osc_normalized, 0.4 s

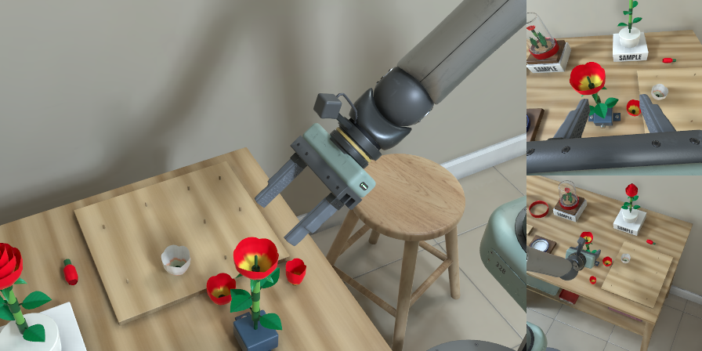R 475 -128 198, 81 6 -59, 7 -100 0, 68. Base. Camera 759 399 849, -32 -65 -69, -90 43 1

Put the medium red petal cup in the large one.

[0.172, -0.246, -0.434, -0.023, 0.118, 0.192, -0.04, 0.000, 0.000, 0.000]
